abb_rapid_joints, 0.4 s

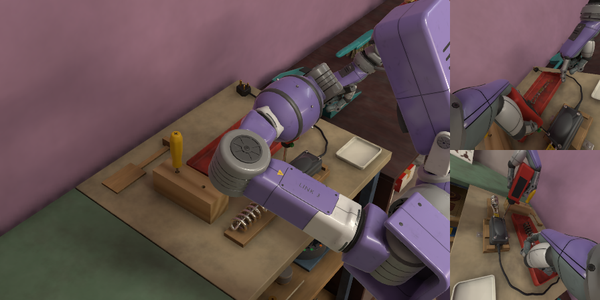R joints 89 71 -43 109 98 -74 -19, 487 -261 984, 0 0 -100, 61 80 0, 0, tips 33 78 94, 29 110 121, 6 40 64, -10 37 59. L joints 141 25 -90 114 73 -77 73, 484 -41 1058, 4 -2 -100, -94 35 -4, 34, tips 22 -23 124, 19 -73 125, 4 -71 124, -13 -62 120. Torso joints 372. Base. Camera -154 909 1926, 51 -57 -64, -74 -68 2
T_ROB_R: MoveAbsJ [88.9,70.6,-43.3,108.8,97.6,-73.6,-19.1], vmax, fine, tool0;
T_ROB_R: g_MoveTo 0.0;
T_ROB_R: Set_thumb [32.7,78.3,94.2];
T_ROB_R: Set_index [28.8,110.0,121.5];
T_ROB_R: Set_middle [5.6,40.5,64.0];
T_ROB_R: Set_ring [-10.1,37.2,58.6];
T_ROB_L: MoveAbsJ [140.5,25.4,-89.6,114.4,72.8,-77.1,73.0], vmax, fine, tool0;
T_ROB_L: g_MoveTo 33.9;
T_ROB_L: Set_thumb [22.0,-22.8,124.0];
T_ROB_L: Set_index [18.9,-72.6,124.9];
T_ROB_L: Set_middle [4.0,-70.7,124.3];
T_ROB_L: Set_ring [-13.1,-61.8,120.2];
Set_torso [372.0];
Set_base [0.0,0.0,0.0];

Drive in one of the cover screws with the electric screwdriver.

T_ROB_R: MoveAbsJ [89.0,70.5,-43.3,108.6,97.6,-73.7,-19.2], vmax, fine, tool0;
T_ROB_R: Set_thumb [32.7,78.2,94.1];
T_ROB_R: Set_index [28.4,110.2,121.6];
T_ROB_R: Set_middle [5.6,39.8,64.3];
T_ROB_R: Set_ring [-10.1,37.2,58.5];
T_ROB_L: MoveAbsJ [140.5,24.9,-89.8,114.4,72.3,-77.6,74.2], vmax, fine, tool0;
T_ROB_L: g_MoveTo 18.8;
T_ROB_L: Set_thumb [17.3,-78.8,90.9];
T_ROB_L: Set_index [20.2,-36.1,110.0];
T_ROB_L: Set_middle [5.0,-54.7,119.1];
T_ROB_L: Set_ring [-12.0,-69.5,122.3];
